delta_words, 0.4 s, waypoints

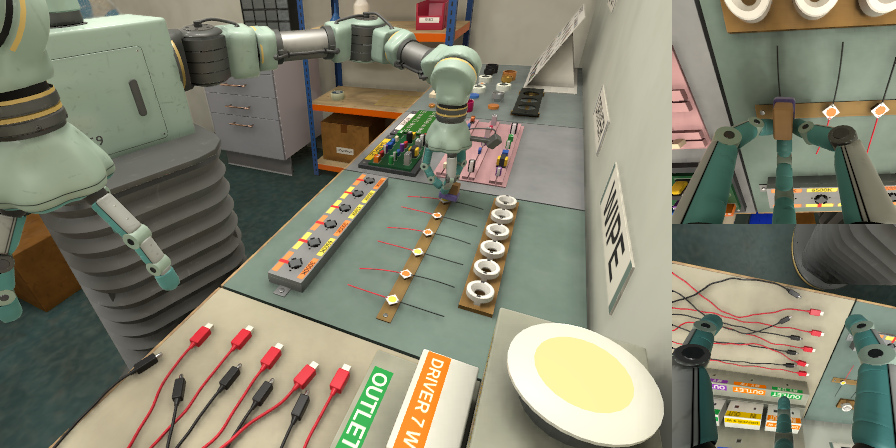R -261 247 309, 0 100 0, 73 0 69, 142, tips 0 -82 147, 71 41 147, -71 41 147. L 213 420 756, 0 100 0, 1 0 -100, 11, tips 0 16 146, 14 -10 146, -6 -3 142. Base. Camera 470, -3 56 83, 100 6 0

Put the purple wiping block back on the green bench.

R right 0 tipaway 0 L left 11 up 8 near 5 cw 19 close 11t501483491i484520487m502501499 B500500500
